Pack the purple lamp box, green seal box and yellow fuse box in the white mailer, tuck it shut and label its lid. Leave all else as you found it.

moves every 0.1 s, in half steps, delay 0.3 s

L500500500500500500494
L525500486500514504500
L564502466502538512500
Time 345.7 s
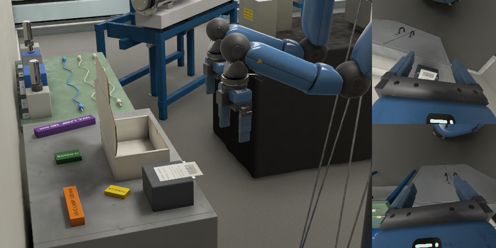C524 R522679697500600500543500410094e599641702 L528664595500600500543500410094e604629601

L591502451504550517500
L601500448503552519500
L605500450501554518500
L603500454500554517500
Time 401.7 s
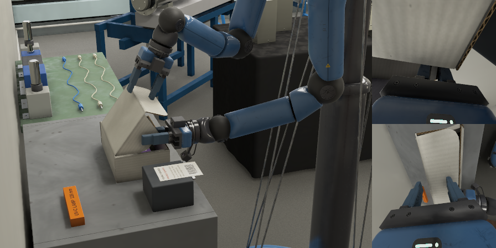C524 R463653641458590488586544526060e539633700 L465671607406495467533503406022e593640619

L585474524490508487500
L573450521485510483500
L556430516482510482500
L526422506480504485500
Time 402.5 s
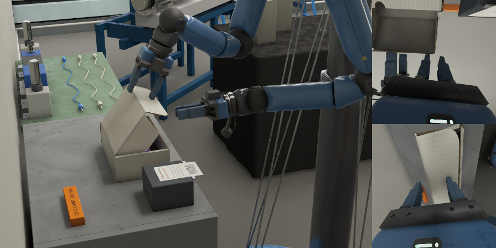C524 R463653641458590488586544526060e539633700 L489652614404506473526482405022e621631609

L415462459486482481540
L404474459489486474535
L396486464491492468500
L390496473491502464500
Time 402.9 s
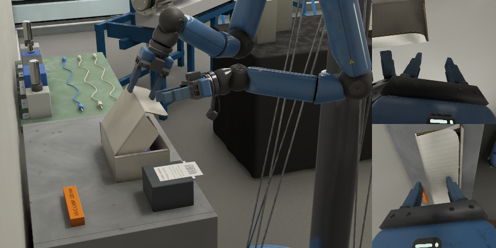C524 R463653641458590488586544526060e539633700 L474640606409512460535468412062e606638616

L386506482491512459500
L387522491490522457500
L392536501490530455500
L407550512492536456500
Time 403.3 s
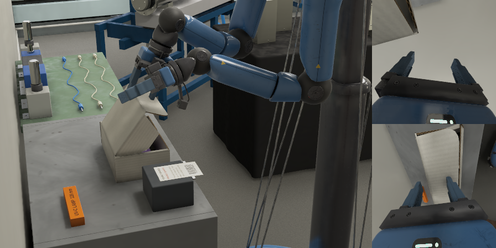C524 R463653641458590488586543526060e539633700 L449639599415532458524454415094e576641620

L421560520493542458500
L435568527494544463500
L445572534497546466500
L457572541498548469500
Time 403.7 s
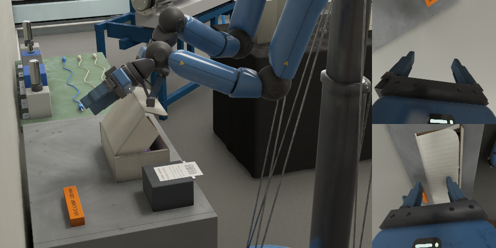C524 R463653641458590488586543526060e539633700 L428649601421557478484446417094e551635618

L470570546499550471500
L479568552500550474500
L486564555503552477500
L494554556506552481500
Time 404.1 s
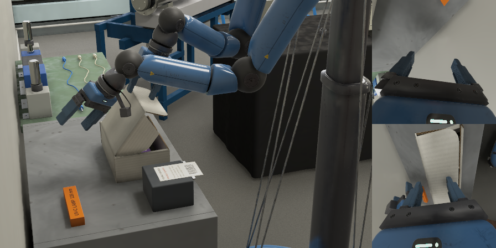C524 R463653641458590488586543526060e539633700 L417664610433574503444453432094e536628616

L502546553508548486500
L506534548508542490500
L508522540507534494500
L507512526506522496500
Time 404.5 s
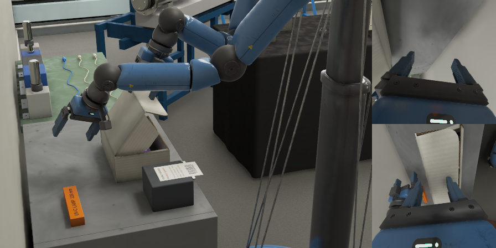C524 R463653641458590488586543526060e539633700 L415677622451582529416465458094e523619614

L505506513503510497500
hold
L502500501500502500500
hold
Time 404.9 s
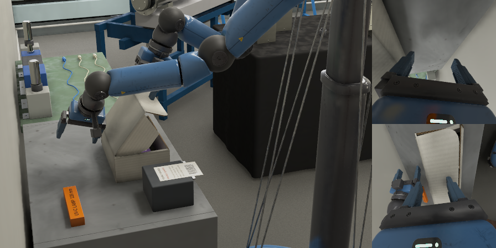C524 R463653641458590488586543526060e539633700 L416680628460582540409469472094e517613613

hold
L504520502
R500502500 L508536501500498500500
R500512500 L514530502
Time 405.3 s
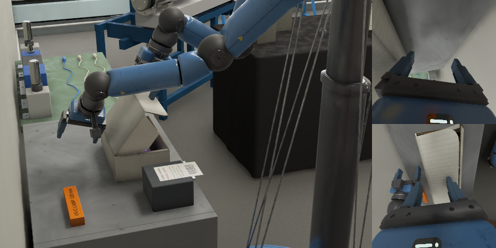C524 R463653641458590488586543526060e539633700 L417680628460582541409469473094e517613613

R502524501 L517516505
R500528500501500498500 L511506505
R496530498 L504500502
R491528496502500496500
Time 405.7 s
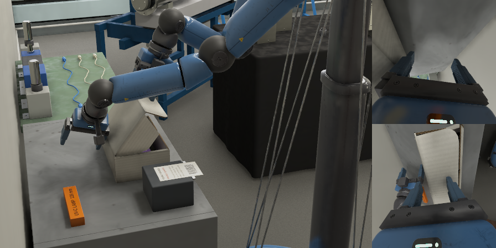C524 R463655641458590488586544526060e539633701 L419686629460582540409470472094e519615613

R487528495503500493500
R483526495503500493500
R483526495503500493500
R486526497504500491500
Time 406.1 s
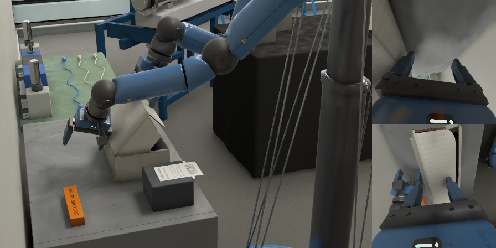C524 R462661640462592489588540526060e538632700 L420686629460582540409469472094e520616613

R490526498502500490500
R498526499501500492500
R504530500504500491500
R508530501505500487500
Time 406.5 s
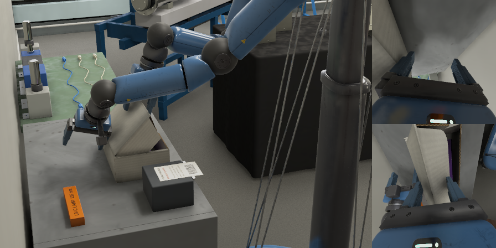C524 R460666639469595491591532527060e534630698 L420686629460582540409469472094e520616613

R509532504505500483500
R511534505504500484500
R513534505505500487500
R513534505505500487500
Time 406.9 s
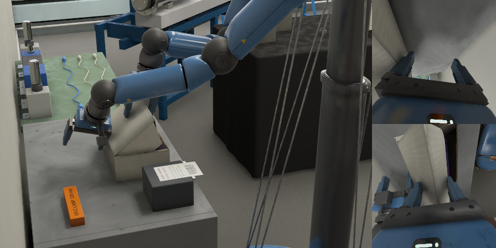C524 R461671640476597493593525528061e533630697 L420686629460582540409469472093e520616613

R511534505503500488500
R507528503
R504520502503500493500
hold
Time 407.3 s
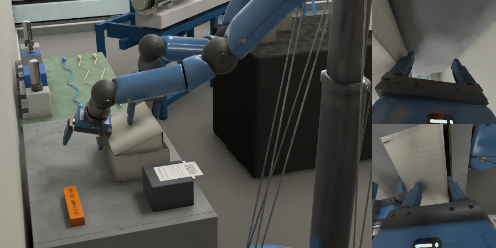C524 R464677640484599495594517529064e531629696 L420686629460582540409469472093e520616613

hold
R502516501504500491530
hold
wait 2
R497510501
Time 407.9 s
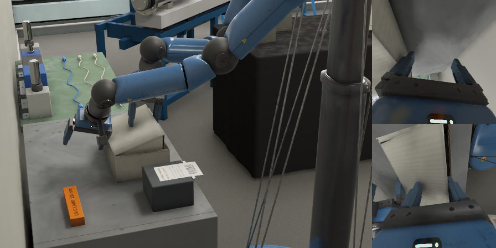C524 R464677641483598495594518529064e532629697 L420686629460582540409469472093e520616613

hold
hold
hold
R504504502
